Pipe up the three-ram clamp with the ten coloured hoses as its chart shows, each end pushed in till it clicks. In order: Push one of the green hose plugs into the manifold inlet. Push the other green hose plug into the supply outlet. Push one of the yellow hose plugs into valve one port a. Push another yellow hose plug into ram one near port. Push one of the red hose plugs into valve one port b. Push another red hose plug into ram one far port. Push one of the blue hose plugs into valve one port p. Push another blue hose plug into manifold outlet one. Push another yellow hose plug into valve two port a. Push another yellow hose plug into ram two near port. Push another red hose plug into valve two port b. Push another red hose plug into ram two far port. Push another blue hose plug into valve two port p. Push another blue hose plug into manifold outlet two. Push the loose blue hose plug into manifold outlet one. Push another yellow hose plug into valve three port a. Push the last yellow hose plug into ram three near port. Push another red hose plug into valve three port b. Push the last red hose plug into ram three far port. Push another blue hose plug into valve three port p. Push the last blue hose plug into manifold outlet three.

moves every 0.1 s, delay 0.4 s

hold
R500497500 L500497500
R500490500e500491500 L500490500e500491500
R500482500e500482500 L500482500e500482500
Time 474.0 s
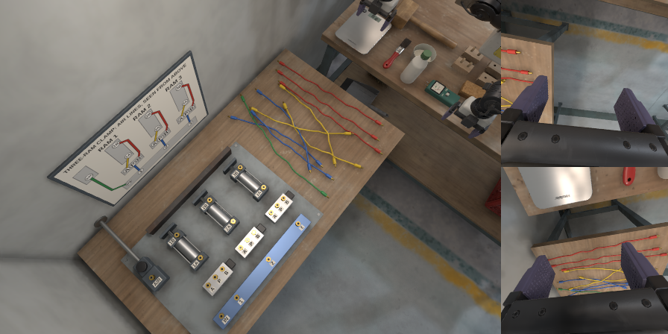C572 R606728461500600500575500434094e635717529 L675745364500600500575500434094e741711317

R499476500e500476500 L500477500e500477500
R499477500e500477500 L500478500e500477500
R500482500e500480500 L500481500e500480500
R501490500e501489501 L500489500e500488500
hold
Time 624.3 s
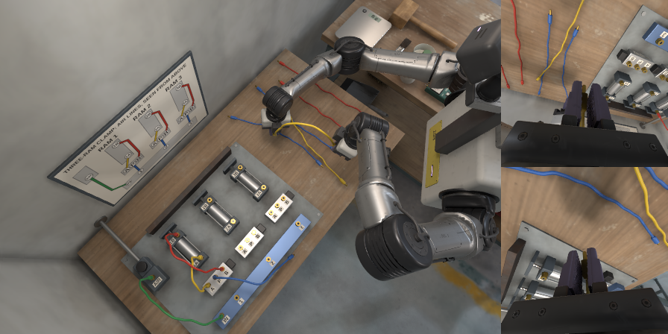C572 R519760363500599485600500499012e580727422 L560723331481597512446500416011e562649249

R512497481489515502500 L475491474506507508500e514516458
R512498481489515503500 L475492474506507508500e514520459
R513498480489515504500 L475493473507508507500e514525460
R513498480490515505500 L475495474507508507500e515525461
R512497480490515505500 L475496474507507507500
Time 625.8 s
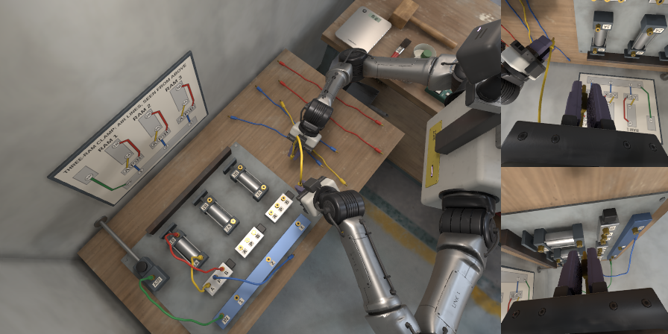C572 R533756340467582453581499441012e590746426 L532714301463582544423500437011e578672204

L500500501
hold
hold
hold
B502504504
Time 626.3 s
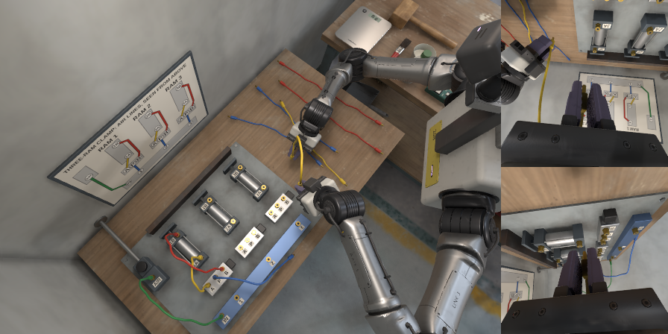C572 R533756340467582453581499442012e590746426 L532714301463582544423500437011e578672204

B508515515
B516529530
L496498495500500500500 B522540542
B525544546
B524538541
B518526529
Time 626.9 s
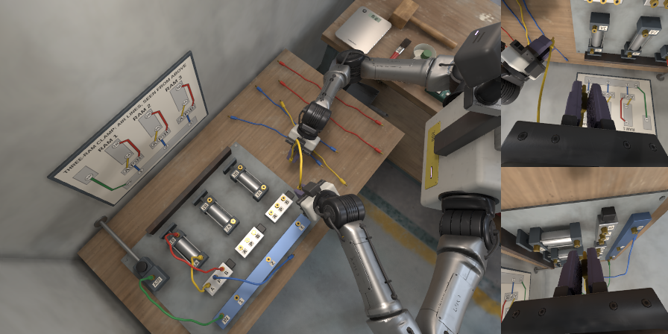C572 R527757327470582451584499446012e582746419 L528715288461582542426500432011e578672196

B508512513
hold
hold
hold
hold
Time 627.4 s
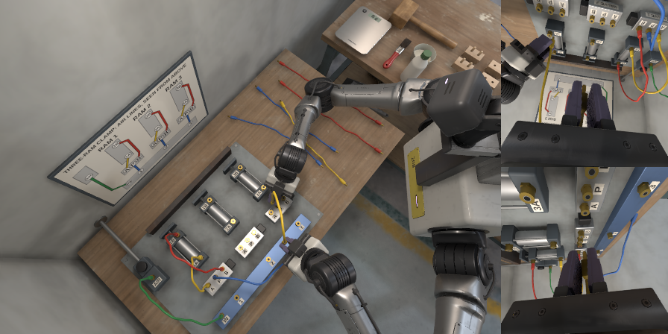C572 R515756299475582448590500456012e558746394 L519714260457582538434500425011e582672173

L499499499
hold
hold
hold
hold
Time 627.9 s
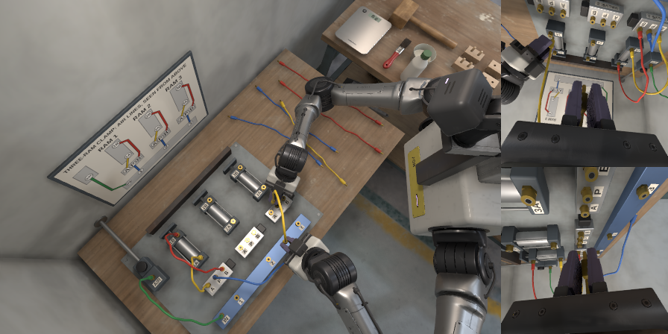C572 R516756301475582448589499455012e558746395 L520714262457582538434500425011e581672173

R492501498 L486504496
R485503496 L471509492
R477504494500500501500 L460515490
R473505493 L458521490e483507509
R471506493 L461530491e482508510
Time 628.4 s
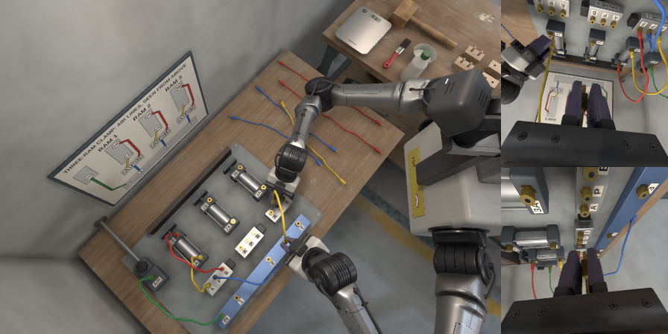C572 R515757300475582449590499455012e558746394 L519715261457582538434500425011e581672174

R470506493 L466537493e482513509
R470506493 L476544496e483514509
R470506492 L485548499
R471506491 L491550502e486523505
R472507491 L494551503e486530504
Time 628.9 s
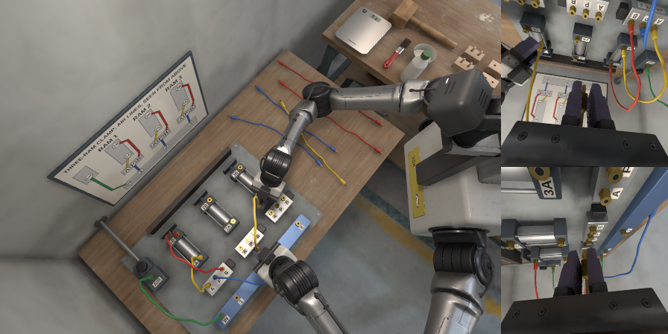C572 R501760297475582448590500456012e555744387 L499728256457582538434500425011e572677178

R475508491 L495551505e486527506
R478507490 L493550506e484522511
R485508489 L491544509
R492508489 L489537510
R496509492 L491528508
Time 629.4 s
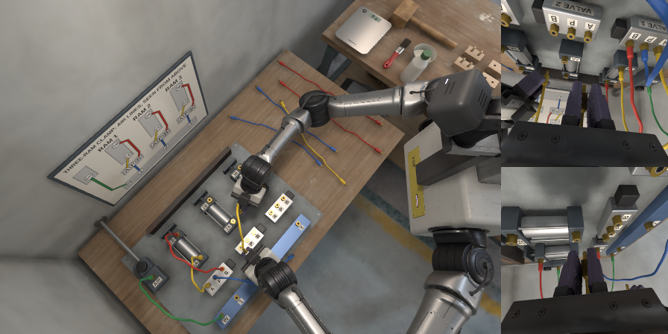C572 R486763292475582448590500456012e551740376 L493754257457582538434500425011e564689182

R498509496 L495521505
R499506499 L498510502
hold
L500500500
hold
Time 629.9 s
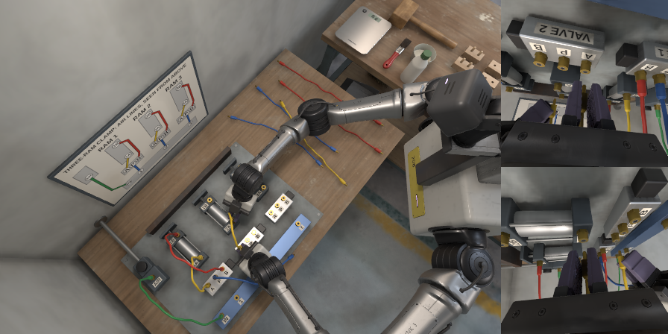C572 R481768288474582448590500455012e550740369 L489772261457582538434500425011e556698188

hold
hold
L501500500
hold
hold
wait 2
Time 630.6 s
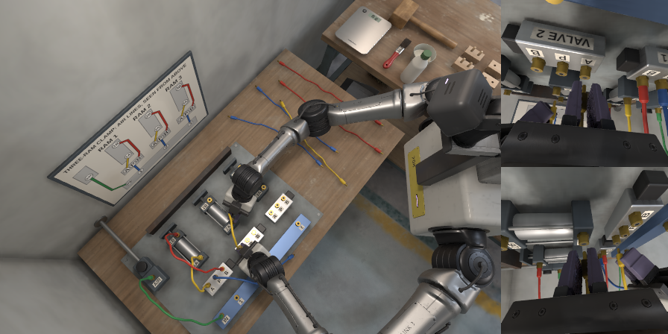C572 R481768288474582448590500455012e551740369 L489773262457582538434500425011e556698188

hold
hold
hold
R501503500 L500503500
R501507500 L500506500
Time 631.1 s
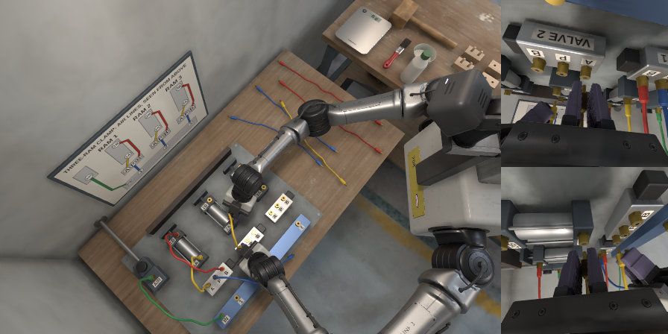C572 R481768288474582448590500455012e551740369 L489773262457582538434500425011e556698188

R501508500 L501508500
R500507500 L500507500
R500508499 L500507500
R500509500 L500508500
R500506500 L501507500
hold
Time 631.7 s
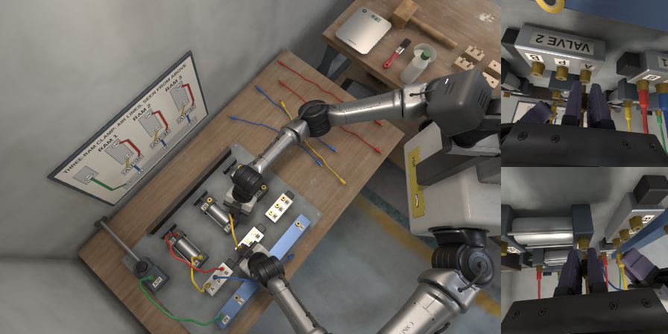C572 R482771288474582448590500455012e551742369 L489775261457582538434500425011e556700189

hold
hold
R500509500 L501507499e497500504
R500513501 L502511499
R500514502 L502514498
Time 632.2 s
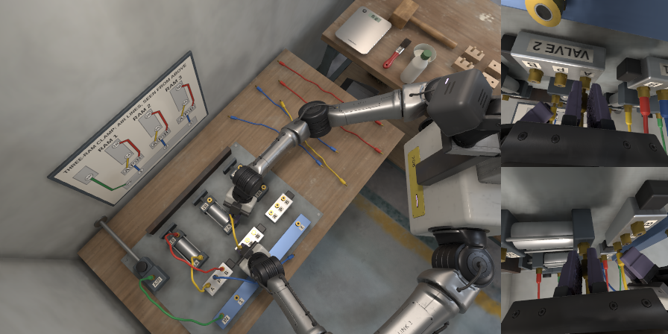C572 R481772288474581448590500456012e552743369 L489777262456581538434500425011e556701189

R501516502 L503515498
L503515498
R501511503
L504511497
R501510503 L504510497
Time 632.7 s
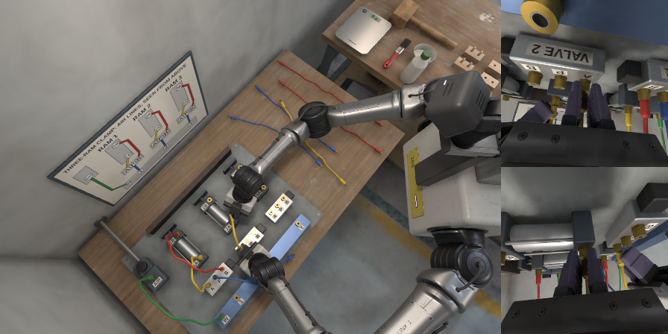C572 R481775288474580447590500456012e552745369 L489779262456580540433500425011e556702189

R500504501 L502504498
R499498500e497490495 L501498499
R499497499 L501497500
hold
hold
R499497500500500500510 L501497499500500500510
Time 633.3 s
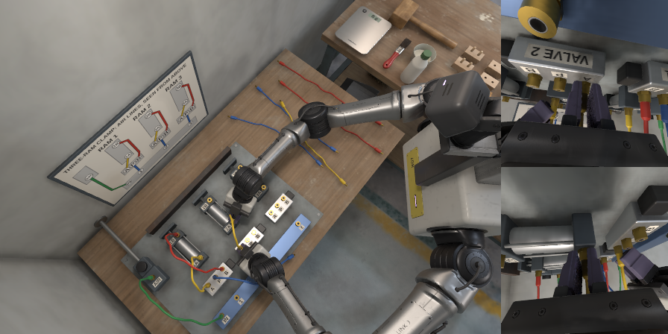C572 R481774288474581448590500456012e552744368 L489779262456581539434500425011e555701189

R499497500500500500507 L501497499500500500507
hold
hold
hold
hold
R502501501 L501500500
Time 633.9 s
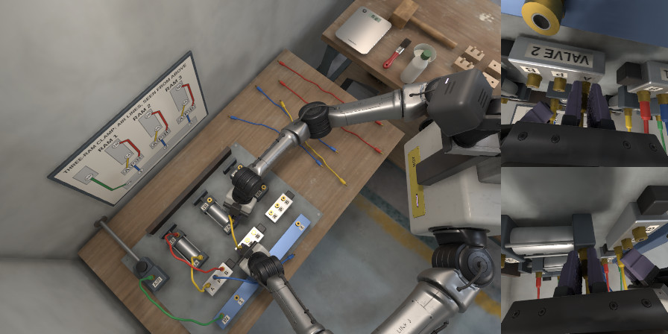C572 R481774288475582449590500456012e552742368 L489779262457582537434499425011e555701190

R504497506 L505496496
R507491513 L510490490
R510484520 L516483485
R512477523 L519477483
R510471520 L517471485
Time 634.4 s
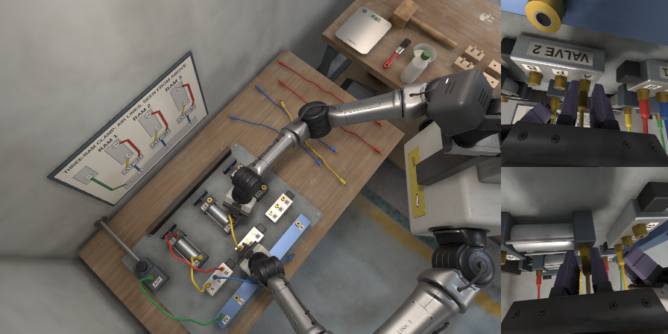C572 R482773288475582449590500456019e552742369 L490777261457582538434500425018e556700189

R507470514 L512470490
R503480507 L505480495
R500492502
L500500500
hold
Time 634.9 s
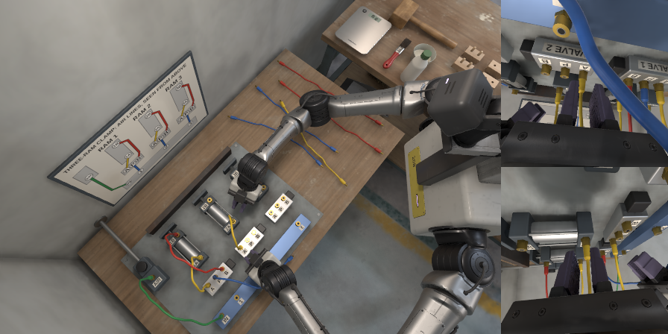C572 R487761298474582449589500455019e552740381 L498765254457582538434500425018e566694179

B500499499
B495493495
B486482486
B476468476
B470458469
